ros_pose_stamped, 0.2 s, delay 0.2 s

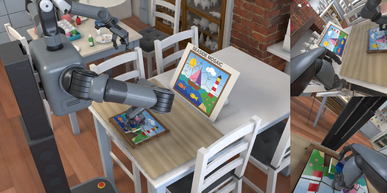R 338 -52 782, -2 1 -100, -97 23 2, 21, tips 17 20 108, 26 71 110, 6 45 64, -13 42 57. L 475 352 1017, -1 0 -100, -71 70 0, 30, tips 16 -15 124, 26 -78 125, 6 -44 75, -13 -40 66. Base. Camera -150 -1223 1903, 35 73 -59, 88 -47 -6
right_pose: {position: {x: 0.3378, y: -0.0521, z: 0.7816}, orientation: {x: 0.622, y: -0.783, z: -0.008, w: 0.005}}
right_gripper: {position: 0.0212}
right_thumb: {thumb_x: 0.0169, thumb_y: 0.0203, thumb_z: 0.1080}
right_index: {index_x: 0.0262, index_y: 0.0711, index_z: 0.1096}
right_middle: {middle_x: 0.0056, middle_y: 0.0449, middle_z: 0.0636}
right_ring: {ring_x: -0.0135, ring_y: 0.0421, ring_z: 0.0568}
left_pose: {position: {x: 0.4751, y: 0.3518, z: 1.0174}, orientation: {x: 0.384, y: -0.923, z: -0.001, w: 0.003}}
left_gripper: {position: 0.0296}
left_thumb: {thumb_x: 0.0163, thumb_y: -0.0147, thumb_z: 0.1237}
left_index: {index_x: 0.0264, index_y: -0.0781, index_z: 0.1252}
left_middle: {middle_x: 0.0056, middle_y: -0.0437, middle_z: 0.0749}
left_ring: {ring_x: -0.0131, ring_y: -0.0403, ring_z: 0.0662}
base: {forward: 0.0000, left: 0.0000, turn_left: 0.000}

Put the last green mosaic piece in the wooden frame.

right_pose: {position: {x: 0.3092, y: -0.0675, z: 0.7758}, orientation: {x: 0.698, y: -0.716, z: -0.009, w: 0.009}}
right_gripper: {position: 0.0064}
right_thumb: {thumb_x: 0.0178, thumb_y: 0.0273, thumb_z: 0.1060}
right_index: {index_x: 0.0252, index_y: 0.0631, index_z: 0.1064}
right_middle: {middle_x: 0.0056, middle_y: 0.0445, middle_z: 0.0639}
right_ring: {ring_x: -0.0134, ring_y: 0.0422, ring_z: 0.0567}
left_pose: {position: {x: 0.4751, y: 0.3521, z: 1.0178}, orientation: {x: 0.385, y: -0.923, z: -0.001, w: 0.002}}
left_thumb: {thumb_x: 0.0163, thumb_y: -0.0149, thumb_z: 0.1237}
left_index: {index_x: 0.0262, index_y: -0.0780, index_z: 0.1252}
left_middle: {middle_x: 0.0056, middle_y: -0.0437, middle_z: 0.0750}
left_ring: {ring_x: -0.0133, ring_y: -0.0403, ring_z: 0.0663}
